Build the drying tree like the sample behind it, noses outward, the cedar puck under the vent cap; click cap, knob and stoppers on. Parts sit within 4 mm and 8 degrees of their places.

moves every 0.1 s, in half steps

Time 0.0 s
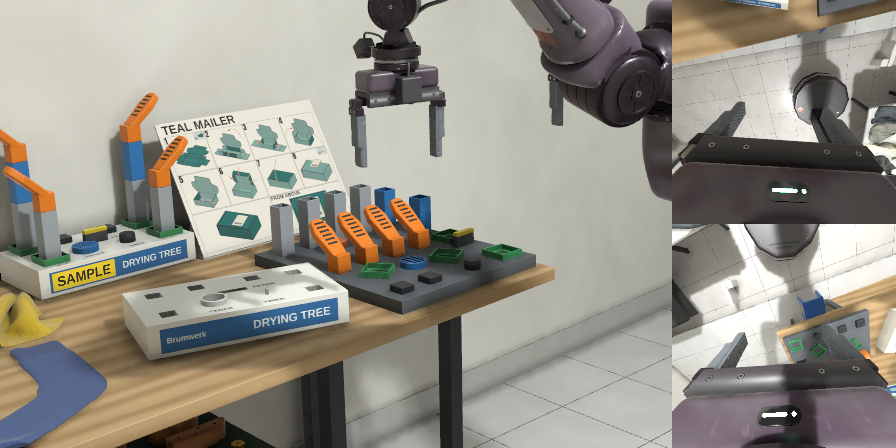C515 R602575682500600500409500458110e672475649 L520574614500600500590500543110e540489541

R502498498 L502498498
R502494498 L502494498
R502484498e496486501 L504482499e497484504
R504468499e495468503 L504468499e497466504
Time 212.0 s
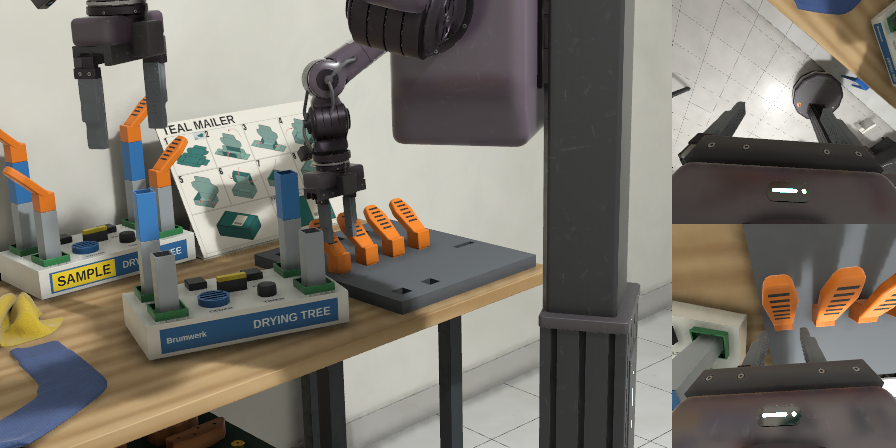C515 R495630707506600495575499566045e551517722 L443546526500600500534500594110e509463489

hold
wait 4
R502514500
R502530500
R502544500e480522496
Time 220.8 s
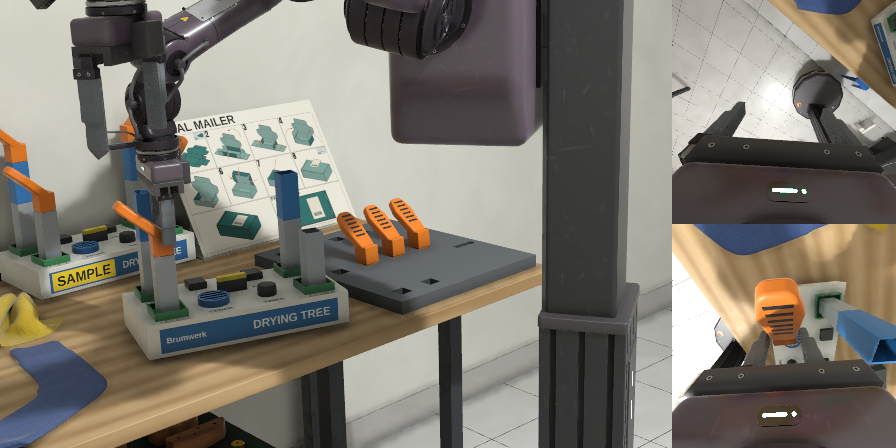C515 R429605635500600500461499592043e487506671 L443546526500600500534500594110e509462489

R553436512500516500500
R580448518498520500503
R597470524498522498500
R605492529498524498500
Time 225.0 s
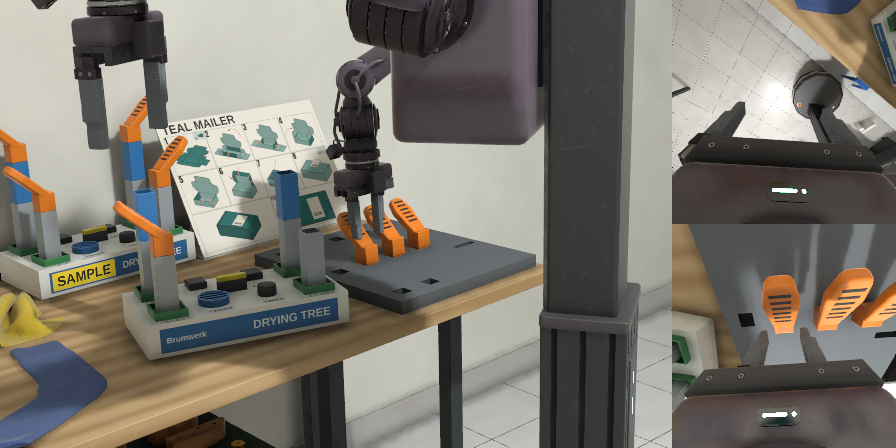C515 R508632719504600496574500567046e565519722 L443546526500600500534500594110e509462489

R500552500500502500500
R502546498
R502528498
R502512498
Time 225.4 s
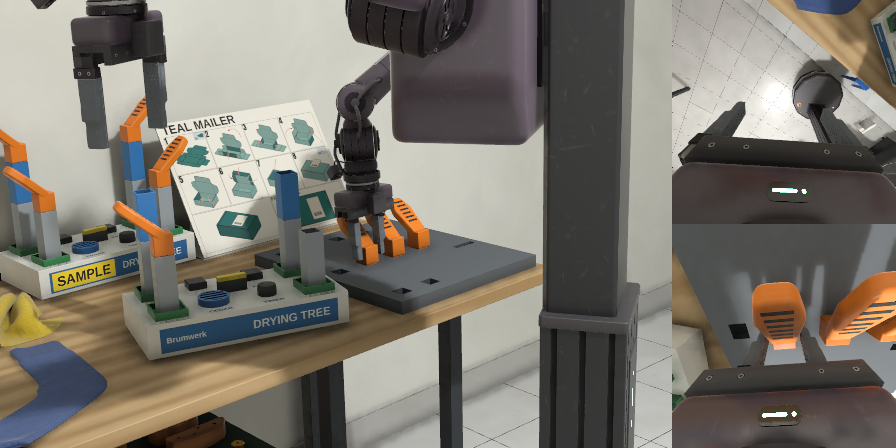C515 R508643719505600495575500566046e559522722 L443546527500600500534500594110e509462489

hold
hold
R500498500500500500460
R500498500500500500460
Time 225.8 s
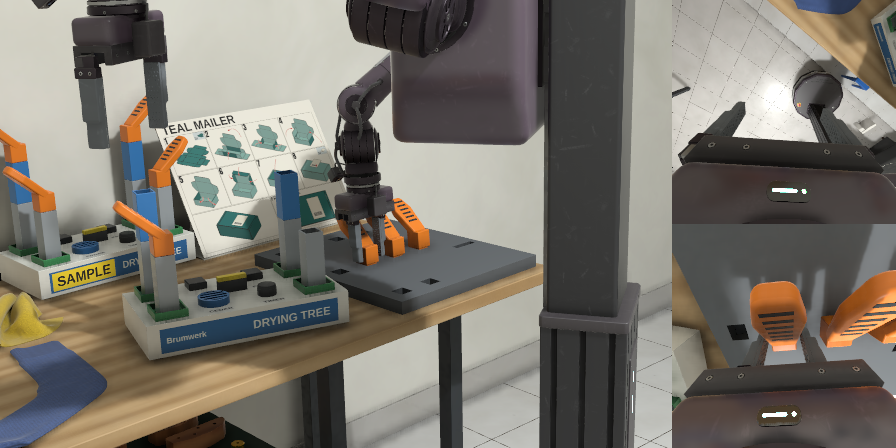C515 R508643719504600495575500566046e559522722 L443546526500600500534500594110e509462489

R500498498500500500460
R502498498
R502498498500500500463
hold
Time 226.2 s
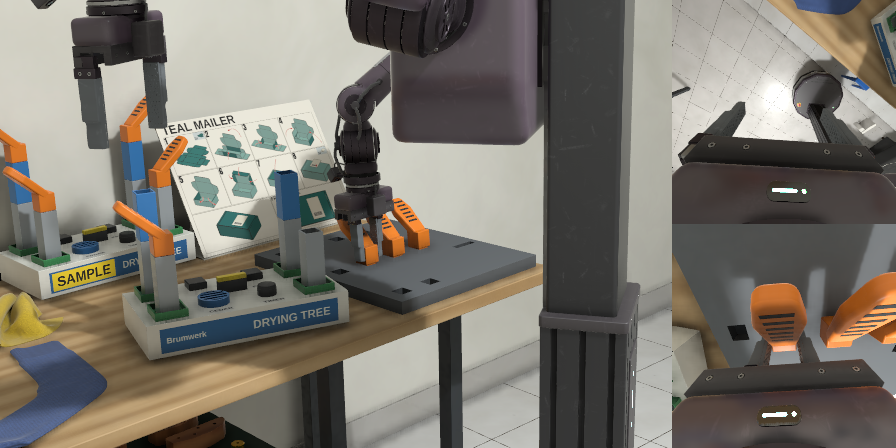C515 R508643719505600495575500566034e559522722 L443546527500600500534500594110e509462489

R502494498
R502474498
R500446498
R500418500
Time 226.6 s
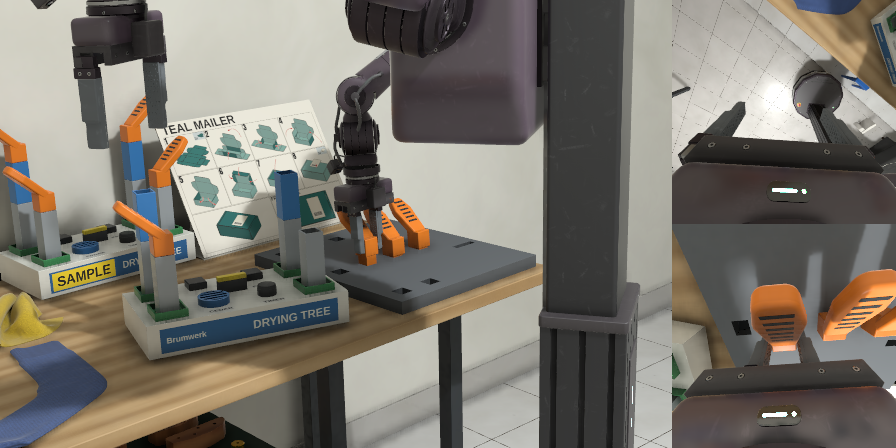C515 R508637719504600495575500566034e563520722 L443546527500600500534500594110e509462489

R498402498500498500500
R477404492500488500500
R452414485500480500500
R427430477500476500500
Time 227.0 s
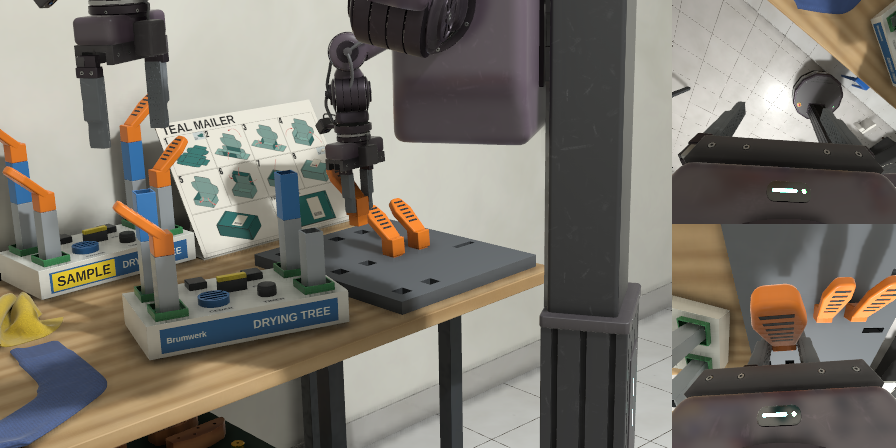C515 R503617718504600496569500572034e567517722 L443546527500600500534500594110e508462489

R414444472500474502500e424480503 Le496500501
R410452468500472502500
R411456464500470502500
R414458458500468502500e415474489
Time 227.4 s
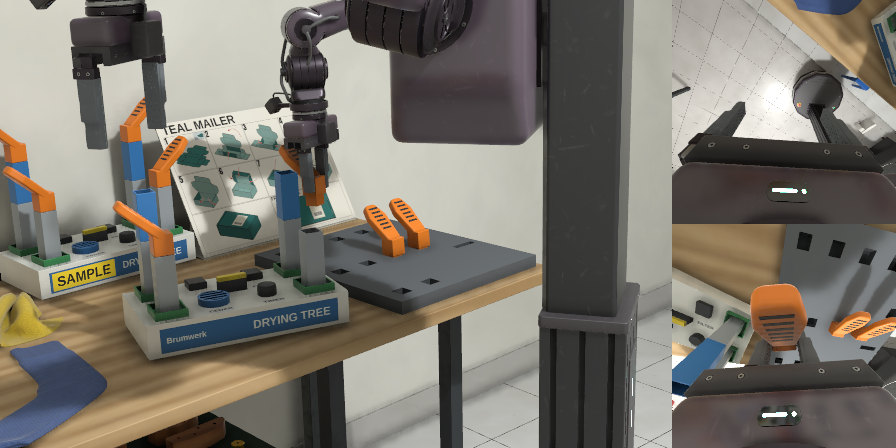C515 R483606711504600496552501585034e549513722 L443546527500600500534500594110e509462489

R414456456501468504500e412464480
R417456455501468504500e414454472
R417456451502466502500e415460466
R420456449502466502500e418470461
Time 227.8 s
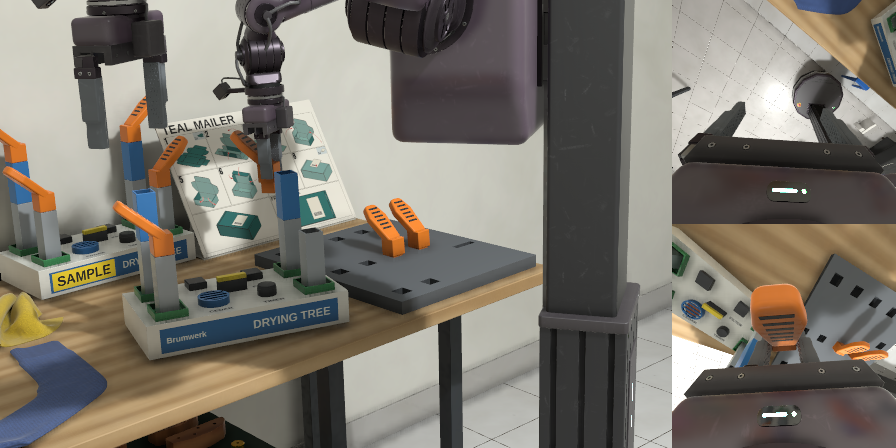C515 R464596701503600498528501596034e530504716 L443546526500600500534500594110e509462489

R420456445500466502500e421466453
R425456442500466502500e424460446
R428456438501468504500e429466443
R430456437501468504500
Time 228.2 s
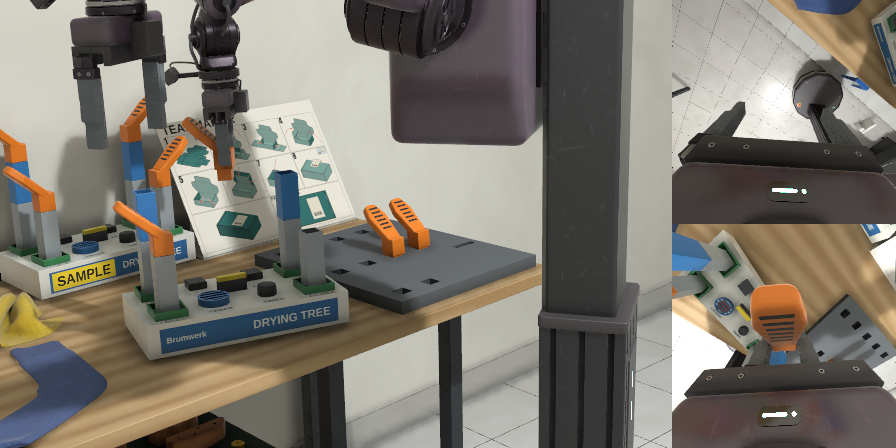C515 R446587688502600499503501600034e514496705 L443546526500600500534500594110e509462489

R433456433500468502500
R435458431500470502500e437468422
R437458430502470502500e442466414
R440460426502472502500
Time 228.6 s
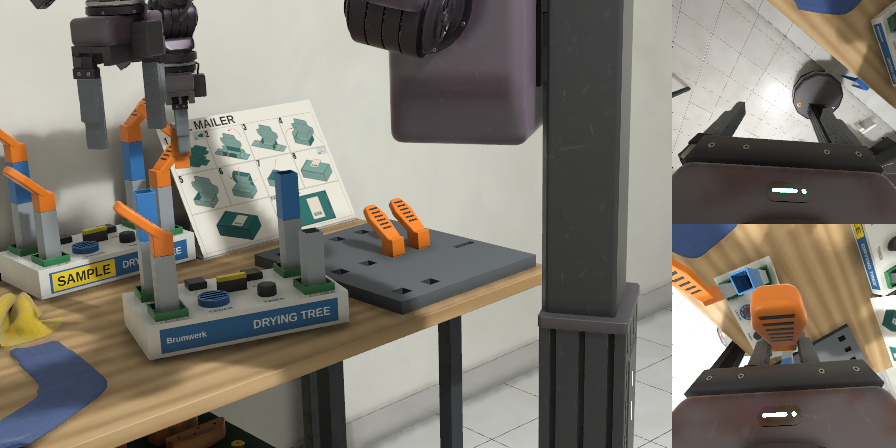C515 R430578673501600500478500598034e501489689 L443546526500600500534500594110e509462489

R444468425500474502500
R455486435500478502500
R468504452500484502500
R484512475500492502500
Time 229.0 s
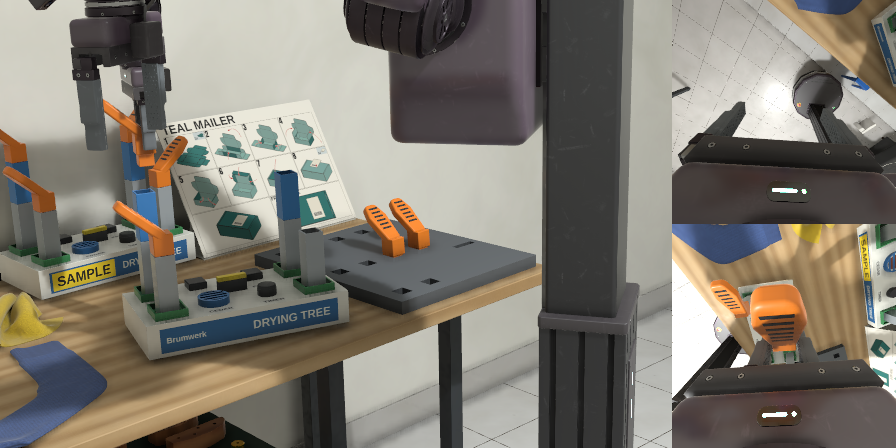C515 R419574658500600500462500593034e492489674 L443546526500600500534500594110e509462489

R497516493500496500500
R502510500500498500500
hold
hold
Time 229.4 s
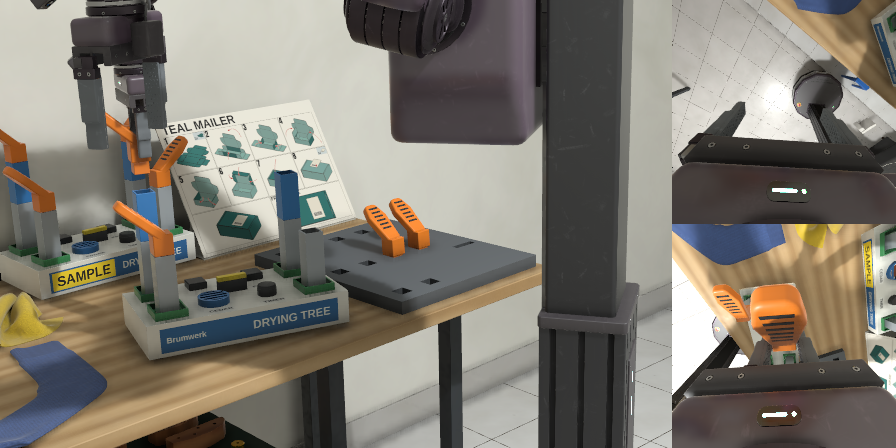C515 R418577657500600500460500592034e491491672 L443546526500600500534500594110e509462489

hold
hold
hold
R507500505
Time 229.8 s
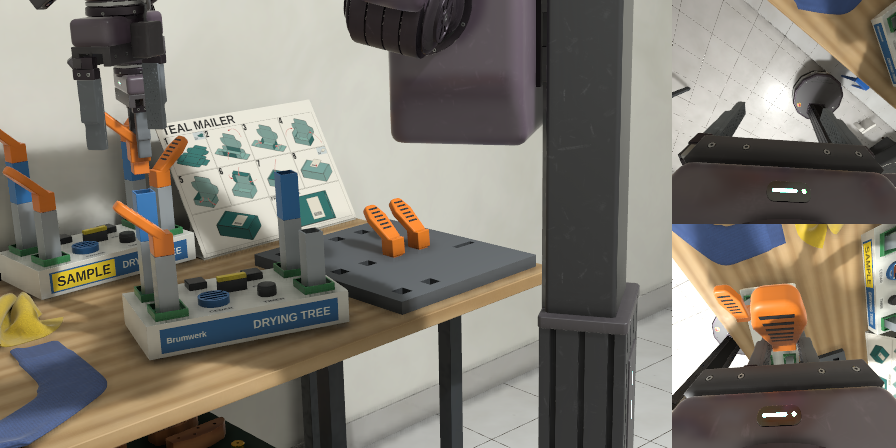C515 R418577657500600500460500592034e491491672 L443546526500600500534500594110e509462489

hold
hold
hold
hold
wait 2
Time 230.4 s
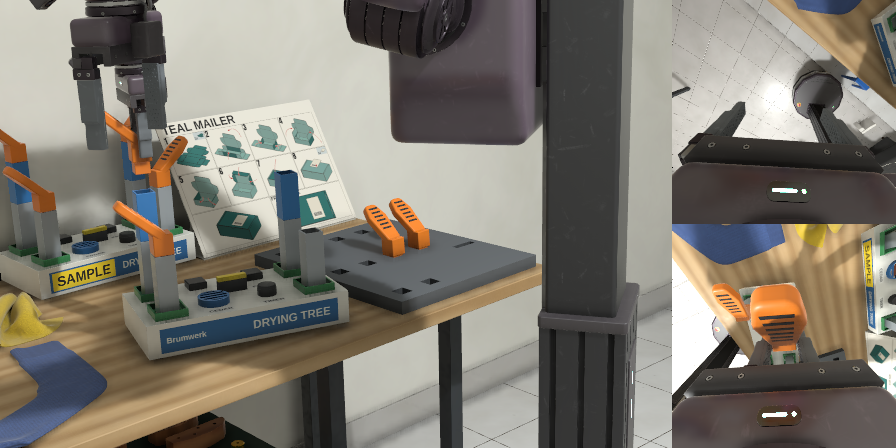C515 R418577657500600500460500592034e491491672 L443546526500600500534500594110e509462489

hold
R504518503
R504534501
R504534501
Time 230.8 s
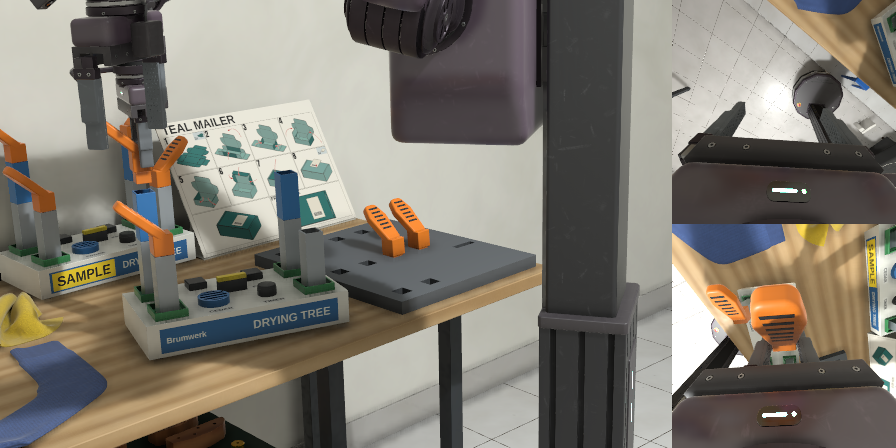C515 R418582657500600500461500592034e491493673 L443546526500600500534500594110e509462489

R504522501
R504516501
R506516501
R506518503
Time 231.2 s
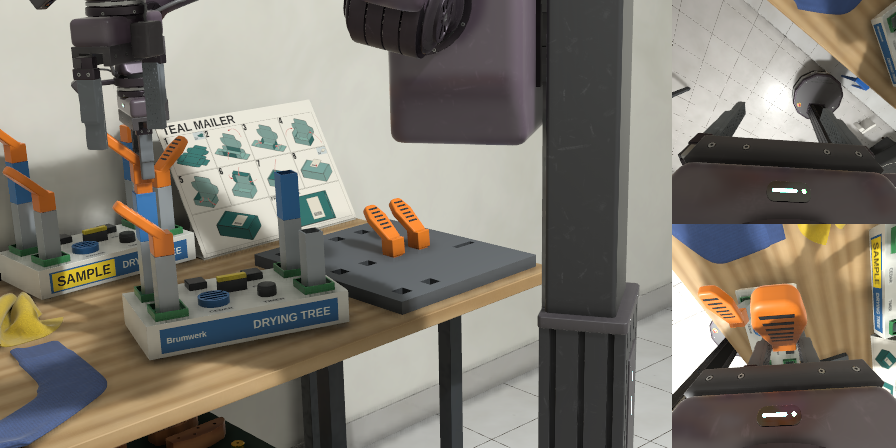C515 R419586657500600500460500592034e490495673 L443546526500600500534500594110e509462489

R506520503
R504520503
R504516501
R504508501
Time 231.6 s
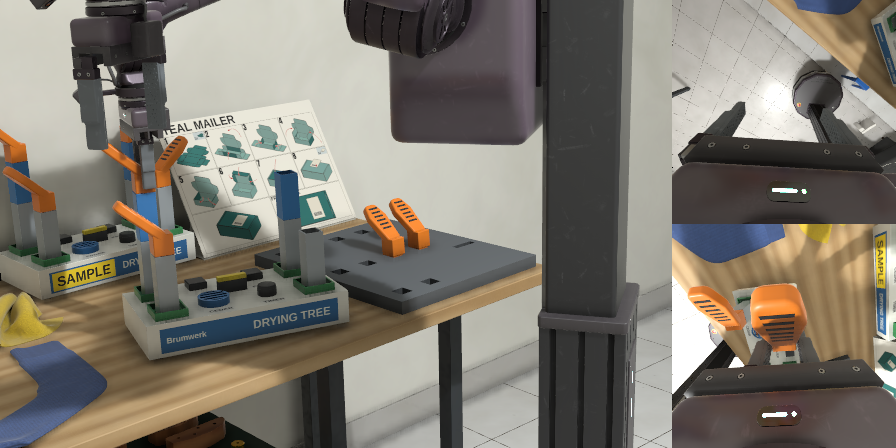C515 R419590658500600500461500592034e490498673 L443546526500600500534500594110e509462489

hold
hold
hold
R504506501500498500510
R504506501500498500508
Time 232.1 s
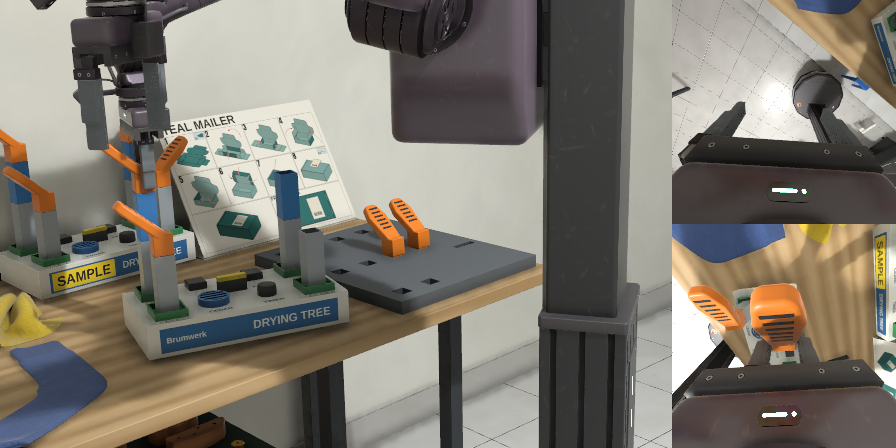C515 R419590658500600500460500592034e490498673 L443546526500600500534500594110e509462489

R504506501500500500500
hold
hold
R504498501
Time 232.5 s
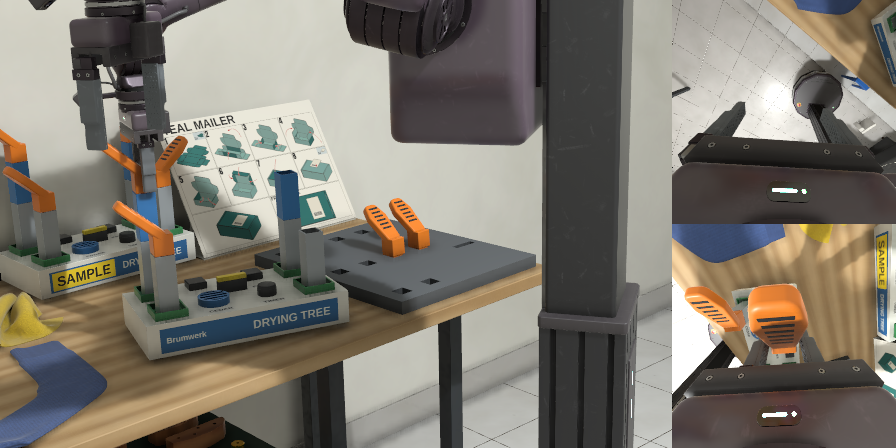C515 R418591658500600500460500592042e490498673 L443546526500600500534500594110e509462489

R506492499
R506470501
R506446503
R512428514500504500500
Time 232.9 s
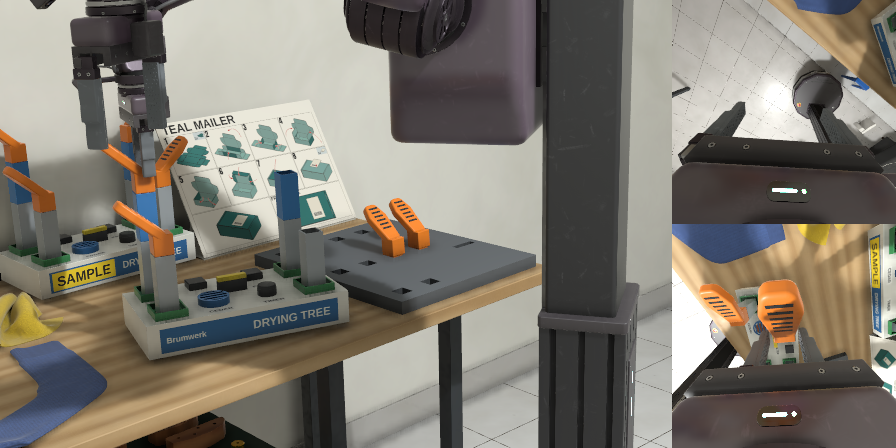C515 R419583658500600500461500592042e491495674 L443546526500600500534500594110e509462489

R523426531500510500503
R541460554498516500500
R557500577498520498500
R564526585498522498500
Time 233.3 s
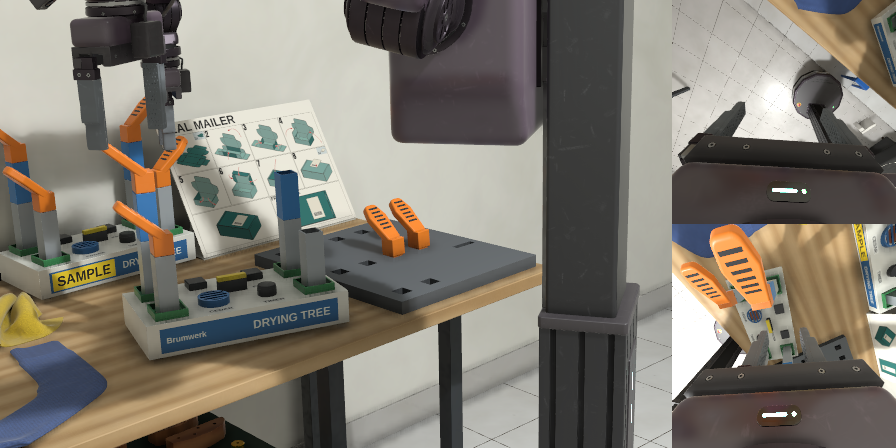C515 R428577671501600500473500596045e498489685 L443546526500600500534500594110e509462489

R565536581498524500500
R568538575500526498500
R570538572500526498500e551514558
R573538570500528498500e555514555
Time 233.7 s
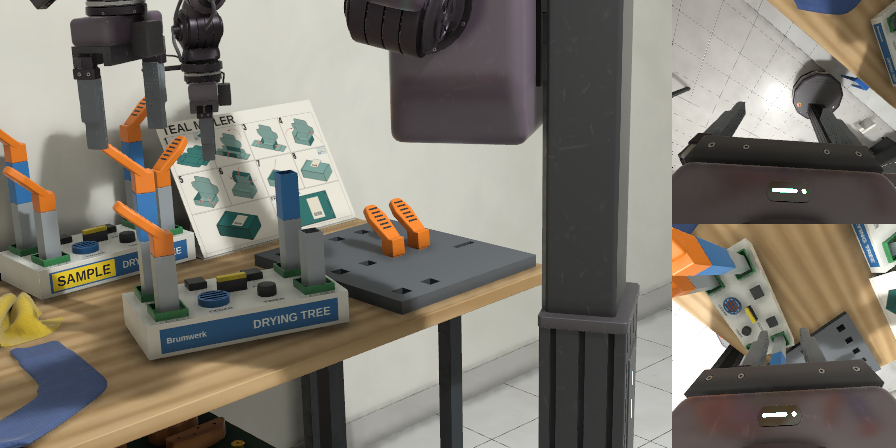C515 R443586688501600499493501600045e511492701 L443546526500600500534500594110e509462489

R575538568498528498500e556520551
R575538566498528498500
R578538565500530500500
R580540561500530498500
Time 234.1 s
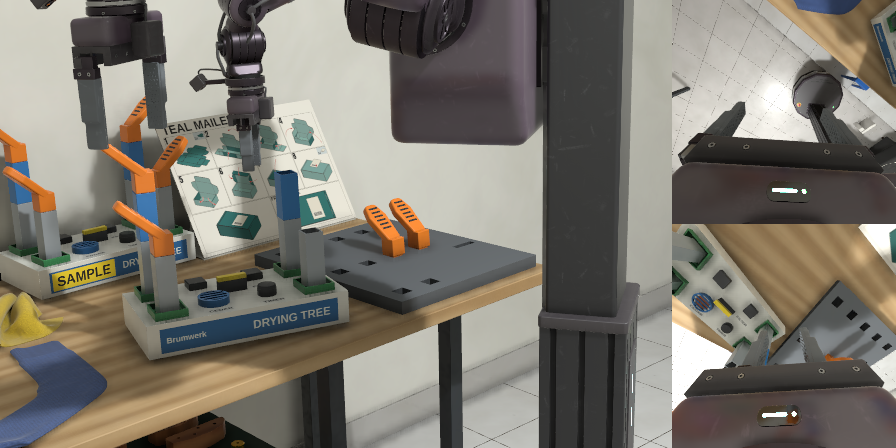C515 R460594702502600498516502599045e525497712 L443546526500600500534500594110e509462489

R583540558498530498500
R584538554498530498500
R585538550500530498500
R587538546500528498500
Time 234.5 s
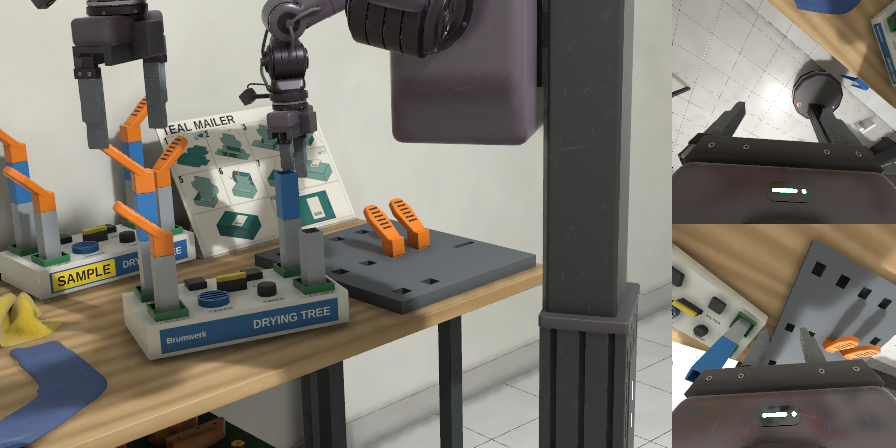C515 R478603714503600497538502593045e542503720 L443546526500600500534500594110e509462489

R590538545500528498500
R590538543500528498500
R592538541500528498500e578542506
R593536537500526498500
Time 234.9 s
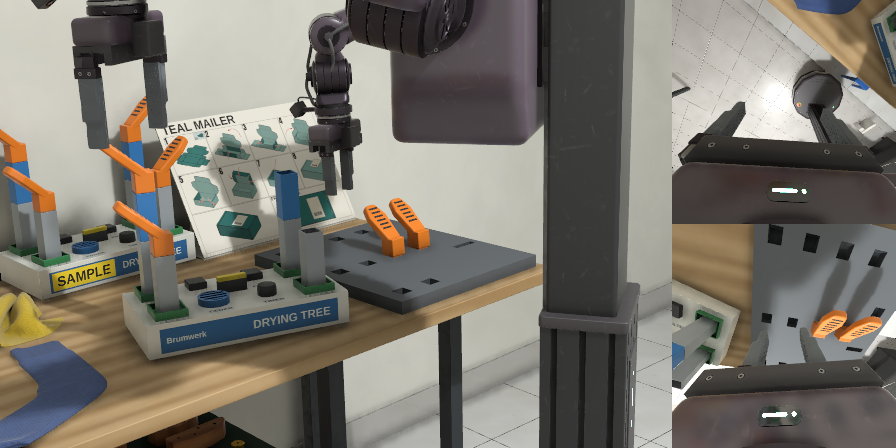C515 R498612724504600496557501582045e561511722 L443546527500600500534500594110e509462489

R594538533500524498500
R590544528500524498500
R585548525500522498500
R566548518500518498500
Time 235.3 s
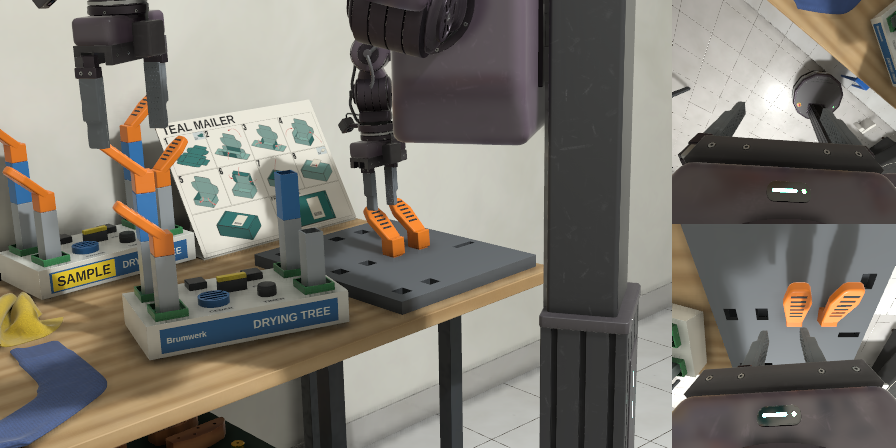C515 R518622730504600495570501571045e577517720 L443546527500600500534500594110e509462489

R543546510500514498500
R522534504
R508522501500504500500
R502510498
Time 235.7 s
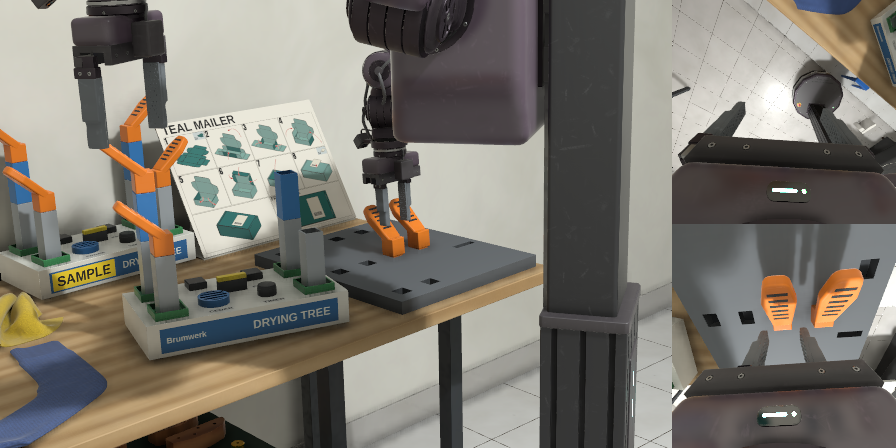C515 R522630731505600495574500567045e578517720 L443546527500600500534500594110e508462489

hold
hold
hold
hold
R498498498
